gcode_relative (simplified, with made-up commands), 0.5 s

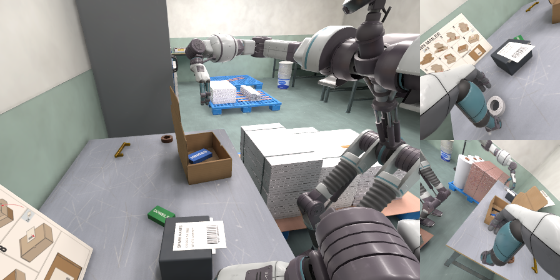R 544 -488 179, 0 -1 -100, 17 99 -1, 61, tips 21 17 153, 30 99 154, 6 99 154. L 780 395 57, 0 0 -100, -85 53 0, 87, tips 21 -3 153, 30 -110 155, 6 -110 155. Base. Camera 892 564 496, -30 -84 -44, -94 34 -2

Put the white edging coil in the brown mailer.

T1 G91 G1 X0.0 Y0.0 Z0.0 A0.0 B0.0 C0.0 S61.2
T2 G91 G1 X0.2 Y-0.4 Z-29.9 A0.0 B0.0 C0.0 S70.2
T2 M100 (thumb) 0.2 -6.9 0.0
T2 M100 (index) -0.1 8.3 0.0
T2 M100 (middle) 0.1 9.1 0.1
